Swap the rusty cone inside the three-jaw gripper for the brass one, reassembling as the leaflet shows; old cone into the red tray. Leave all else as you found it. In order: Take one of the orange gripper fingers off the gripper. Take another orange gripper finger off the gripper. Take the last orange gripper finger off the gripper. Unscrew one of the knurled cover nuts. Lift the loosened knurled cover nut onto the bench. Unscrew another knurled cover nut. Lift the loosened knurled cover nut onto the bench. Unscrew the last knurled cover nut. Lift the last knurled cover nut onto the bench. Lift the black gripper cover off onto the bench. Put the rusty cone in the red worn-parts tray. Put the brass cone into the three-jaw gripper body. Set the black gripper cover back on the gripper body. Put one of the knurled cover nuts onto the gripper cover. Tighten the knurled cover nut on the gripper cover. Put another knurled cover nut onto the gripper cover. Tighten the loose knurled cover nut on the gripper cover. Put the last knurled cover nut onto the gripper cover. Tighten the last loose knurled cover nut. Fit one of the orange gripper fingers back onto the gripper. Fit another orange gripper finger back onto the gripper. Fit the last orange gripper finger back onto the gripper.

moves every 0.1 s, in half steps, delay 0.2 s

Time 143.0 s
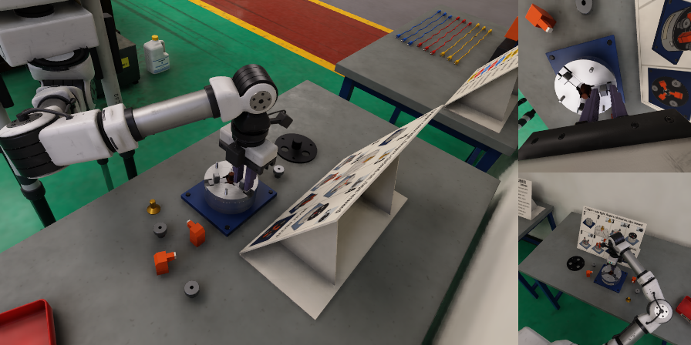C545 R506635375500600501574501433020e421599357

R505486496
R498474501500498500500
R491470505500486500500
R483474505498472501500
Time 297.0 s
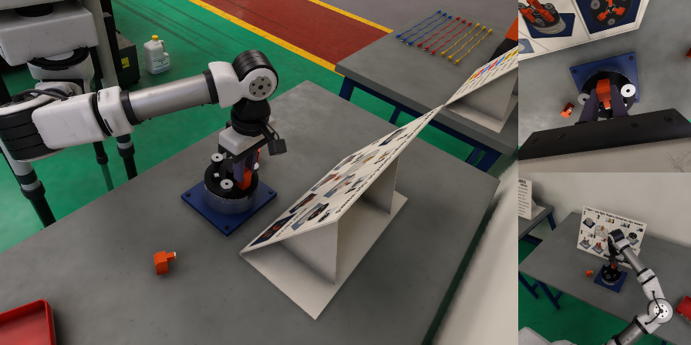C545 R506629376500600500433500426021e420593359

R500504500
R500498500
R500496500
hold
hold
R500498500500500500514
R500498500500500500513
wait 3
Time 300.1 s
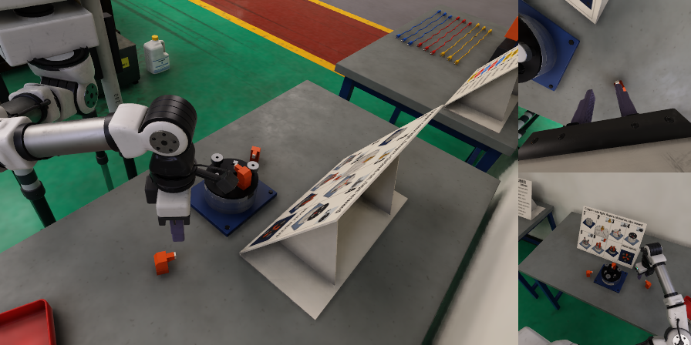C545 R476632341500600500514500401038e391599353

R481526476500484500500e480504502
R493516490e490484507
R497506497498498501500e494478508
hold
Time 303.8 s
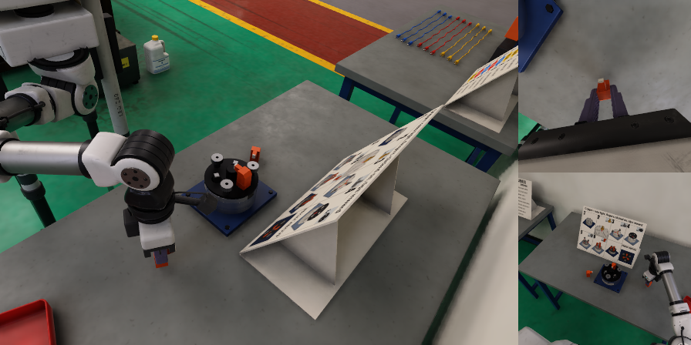C545 R470640334500600500530500405021e384600353

R536464575500498500500
R541464584
R542464588
R542464588
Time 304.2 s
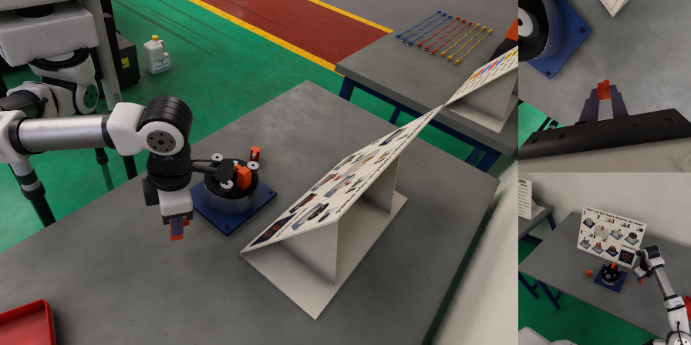C545 R476633347500600500531500405021e388596355

R542464588
R541464586
R537470579
R531478566
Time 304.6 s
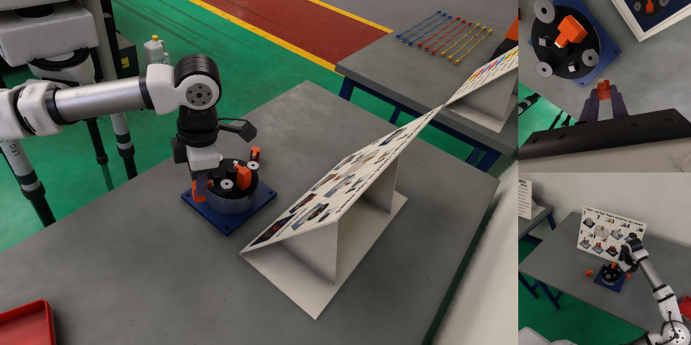C545 R485625365500600500531500405021e397590357

R522492548
R516502533
R509506516
hold
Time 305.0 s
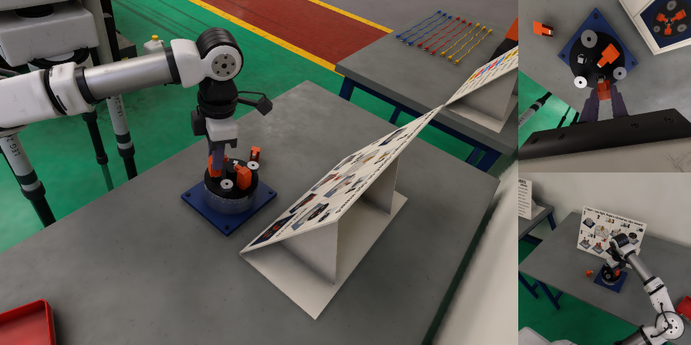C545 R491622378500600500531500405021e405585360

hold
hold
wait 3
R500508500500498500500
R500514500
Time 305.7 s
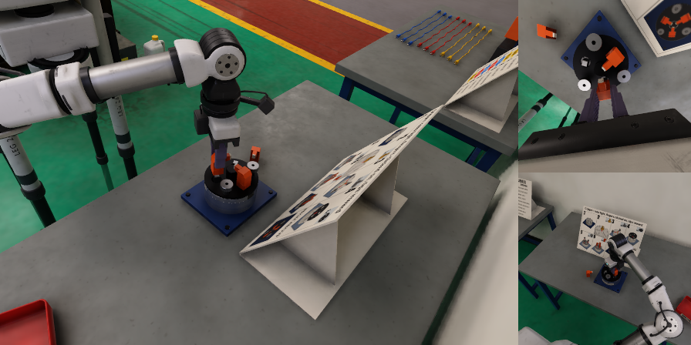C545 R492622379500600500531500405021e406585360

R499518498
R500518500
R500520500
R500518500
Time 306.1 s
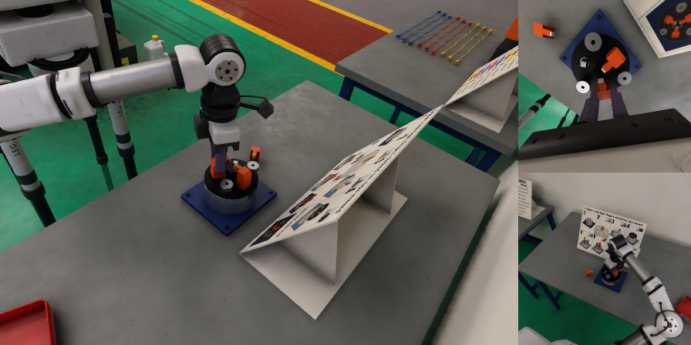C545 R492625379500600500532500405021e406586359

R500518500
R500514500
R500512500
hold
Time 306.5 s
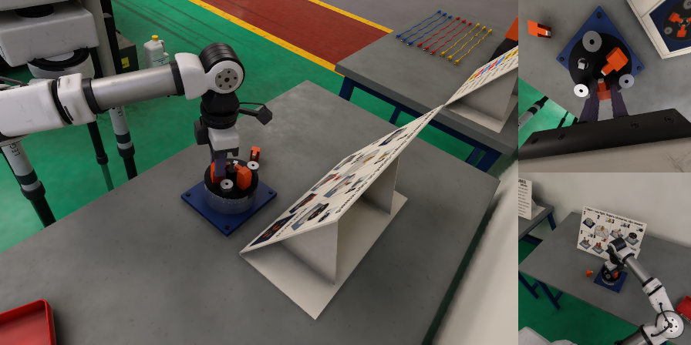C545 R492629379500600500532500405021e406588359

hold
R500504500
R500498500
hold
R501496502
hold
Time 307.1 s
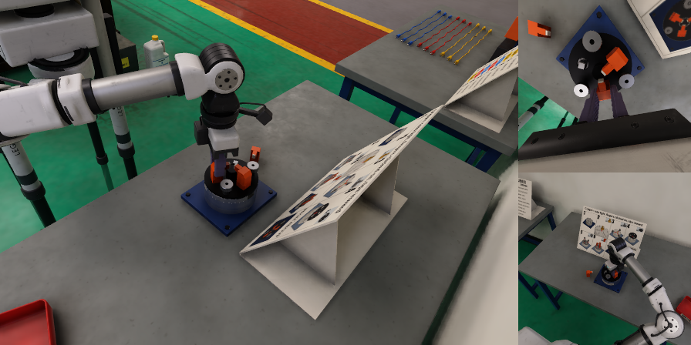C545 R492628379500600500532500405021e406588359

R500498500
R500498500500500500514
R500498500500500500513
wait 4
R500498500
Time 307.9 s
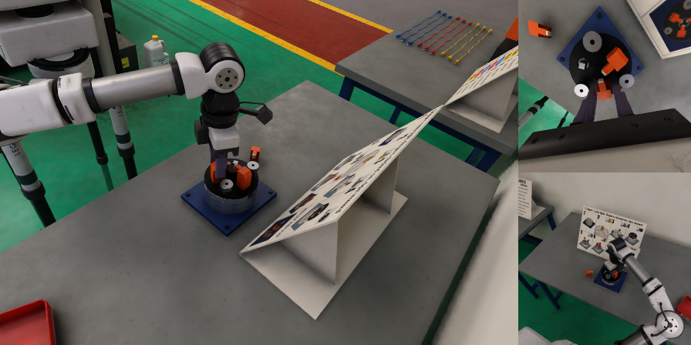C545 R492628379500600500532500405035e406588359

R500488500
R500474500
R501458502
R502448506500496500504
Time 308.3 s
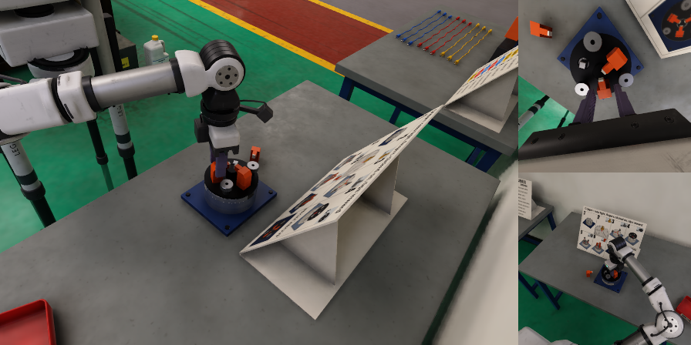C545 R492627379500600500532500405034e406587359

R509462516500486500500
R519488530500474500500
R533514549500458500500
R542530565500444500500
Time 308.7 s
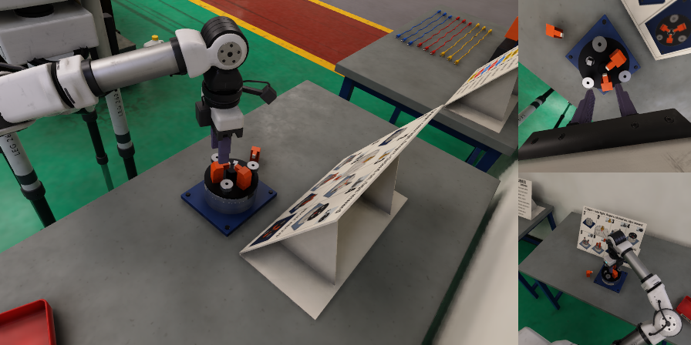C545 R493618381500600500538500407038e408584361

R547540576500436500500
R550544579500432500500
R550544579500432500500
R549542577500434500500
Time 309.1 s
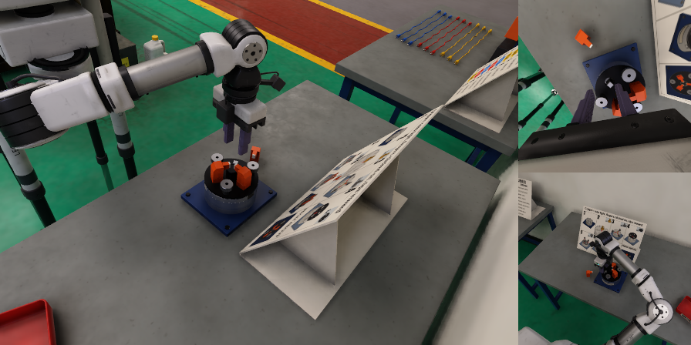C545 R502625395500600500571500430038e419588362

R543540569500442500500
R535536557500454500500
R523532537500468500500
R514526521501480498500
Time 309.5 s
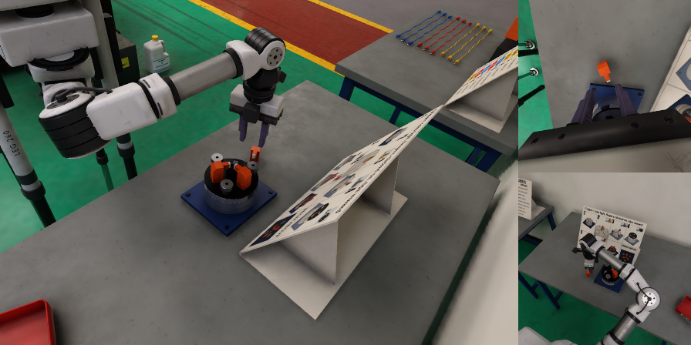C545 R511633410499600500595501468038e434594365

R505518509
R501508504
hold
hold
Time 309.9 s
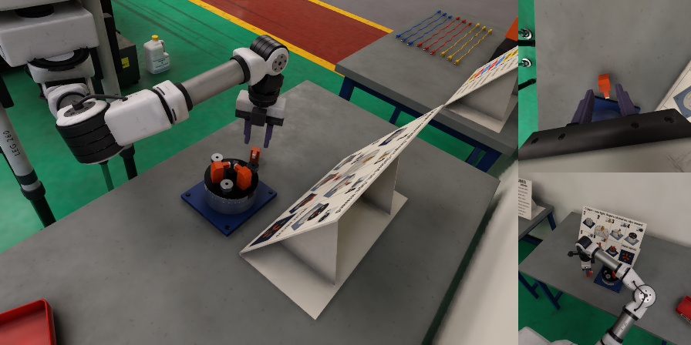C545 R514638414500600500598500480038e439598366

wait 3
R499508498
R499518498
R499530498
R499534498
R500530500
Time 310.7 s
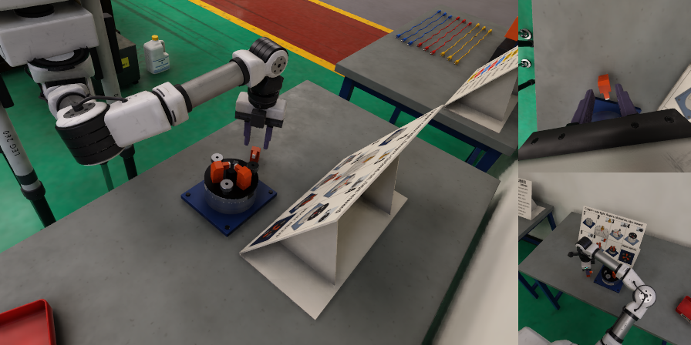C545 R514640414500600500598500479038e439598366

R502522499
hold
R500504500
hold
